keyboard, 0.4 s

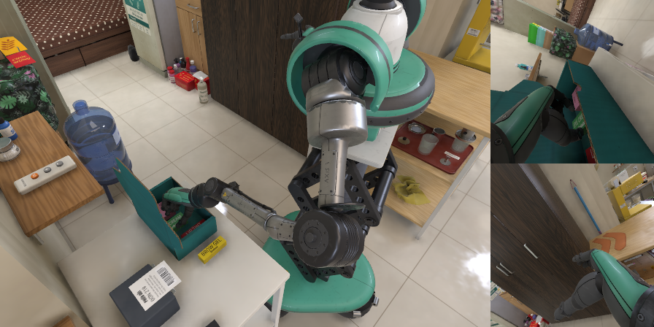R 196 533 1274, -42 27 87, 88 -9 46, 96, tips 15 -12 123, 21 106 124, 4 106 125, -13 107 122, -28 104 102. L -227 766 540, -46 85 -27, 69 15 -71, 24, tips 15 -18 125, 15 -69 126, 7 -45 63, -9 -42 56, -22 -42 51. Base. Camera 811, -1 71 70, 100 2 0

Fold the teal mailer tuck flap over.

L> d6 r57 w56 i8 e1 j7 z8 thumb 0 3 -1 index 0 -10 0 middle -1 1 9 ring 0 1 5 little 0 1 4
